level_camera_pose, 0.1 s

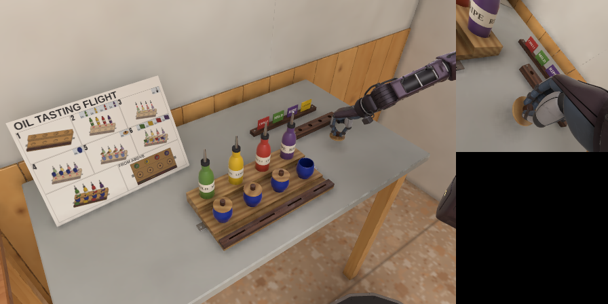R 378 710 903, 0 100 0, -78 0 62, 6, tips 13 30 104, 21 49 105, 4 49 105, -8 35 47, -18 35 43. Base. Camera 766, 0 66 75, 100 0 0
R594677476500600500422500562006t500500500i500500500m500500500r500500500l500500500 B500500500

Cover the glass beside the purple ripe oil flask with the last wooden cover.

R588669468500600500418500557000t501514495i498493498m500492497
